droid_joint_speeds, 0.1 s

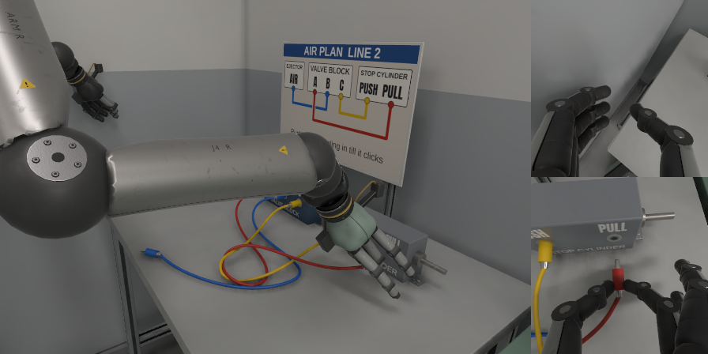R joints -21 39 30 91 -43 -41 150, 439 -641 59, 48 -27 -83, -43 -90 5, 9, tips 0 -15 144, 23 77 145, 0 11 146, -23 77 145. L joints 11 4 14 118 -78 -86 165, 578 275 213, 63 11 -77, 16 -99 -1, 24, tips 0 22 145, 23 -20 147, 0 -20 147, -23 -20 147. Torso joints 910. Base. Camera -153 -786 431, 80 50 -34, 53 -85 2

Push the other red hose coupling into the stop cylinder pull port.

[0.18, 0.05, -0.09, -0.16, 0.00, -0.01, -0.04, 1.00, 0.000, 0.000, 0.000, 0.000, 0.000, 0.000, 0.000, 0.000, 0.000, 0.000, 0.000, 0.000, 0.00, 0.00, 0.00, 0.00, 0.00, 0.00, 0.00, 0.80, 0.000, 0.000, 0.000, 0.000, 0.000, 0.000, 0.000, 0.000, 0.000, 0.000, 0.000, 0.000, 0.000, 0.000, 0.000, 0.00]
